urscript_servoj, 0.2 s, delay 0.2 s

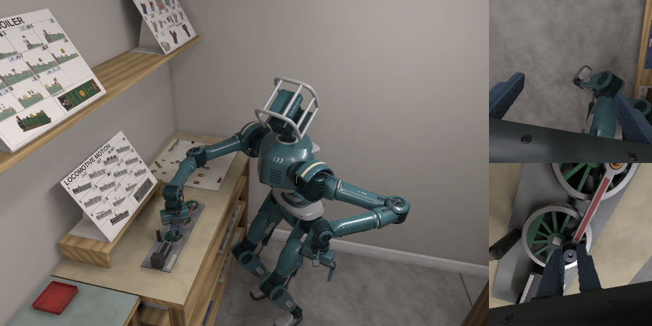R joints 84 7 -80 57 -100 94 -32, 568 -33 59, -1 0 -100, -99 15 1, 16. L joints 90 122 -100 141 -98 84 -135, 189 420 33, 0 0 -100, 42 -91 0, 110. Torso joints 355. Base. Camera 936 1023 1107, -47 -70 -54, -84 54 2
servoj([1.4614, 0.1216, -1.4025, 0.9963, -1.7408, 1.6447, -0.5608]) # right
rq_move(217) # right
servoj([1.5751, 2.1310, -1.7497, 2.4679, -1.7088, 1.4628, -2.3615]) # left
rq_move(0) # left
set_torso([0.355])
set_base([0.000, 0.000, 0.0000])

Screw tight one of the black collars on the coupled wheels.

servoj([1.4471, 0.1198, -1.3739, 0.9970, -1.7668, 1.6582, 0.3294]) # right
rq_move(239) # right
